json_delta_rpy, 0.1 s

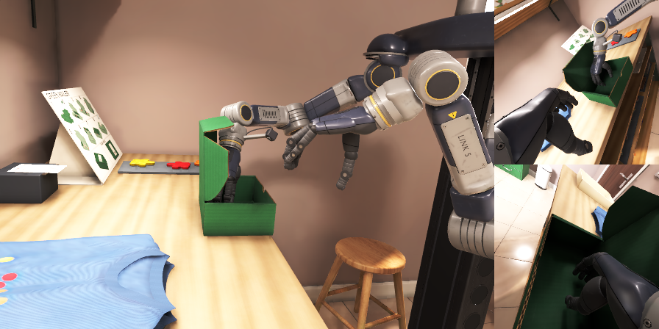R 562 -120 30, -3 -4 -100, 51 86 -5, 42, tips 15 19 125, 22 77 126, 4 75 125, -12 76 121, -28 77 109. L 477 145 183, 17 -17 -97, -70 68 -24, 78, tips 15 0 125, 21 -93 126, 4 -93 126, -12 -94 121, -27 -93 108. Base. Camera 797 677 331, -32 -92 -23, -95 31 7

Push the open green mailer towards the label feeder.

{"right": {"position": {"x": 11.5, "y": -1.8, "z": 0.1}, "rotation": {"roll": -0.1, "pitch": 0.0, "yaw": 0.4}}, "left": {"position": {"x": 0.2, "y": 0.4, "z": -0.2}}}
